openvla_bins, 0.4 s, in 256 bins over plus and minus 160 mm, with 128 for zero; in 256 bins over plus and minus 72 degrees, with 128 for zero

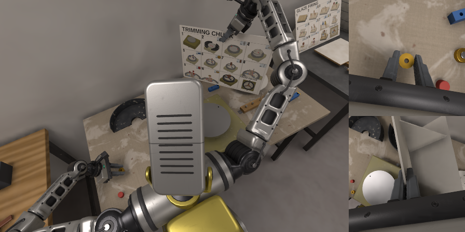R 214 -336 786, -39 35 85, 46 -73 51, 3. L -262 265 893, 63 25 74, 38 73 -57, 27. Base. Camera 895, -12 -58 -80

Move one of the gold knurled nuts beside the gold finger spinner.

128 128 128 128 128 128 1 141 173 89 134 161 173 0 128 128 128
